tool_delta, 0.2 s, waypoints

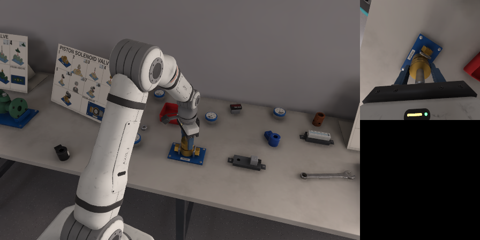R 33 771 729, 1 100 0, -37 0 93, 53. Base. Camera 849, 0 67 75, 100 -1 0

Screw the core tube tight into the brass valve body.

R498500501499501557490 B500500500
